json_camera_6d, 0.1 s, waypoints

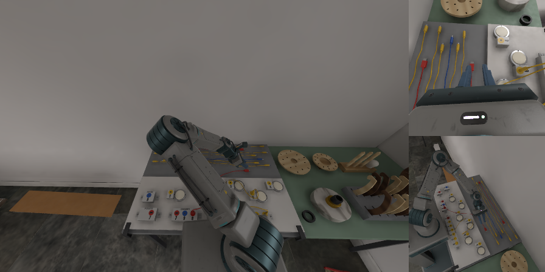R 240 165 805, 67 53 52, 10 62 -77, 25. Base. Camera 785, 0 -72 -69
{"arm": {"position": [0.240, 0.165, 0.805], "rotation": [0.733, -0.573, -0.366, 0.102, 0.625, -0.774], "gripper": 0.025}, "base": [0.000, 0.000, 0.000]}

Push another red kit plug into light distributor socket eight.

{"arm": {"position": [0.260, 0.184, 0.843], "rotation": [0.679, -0.541, -0.496, 0.021, 0.690, -0.724], "gripper": 0.025}, "base": [0.000, 0.000, 0.000]}
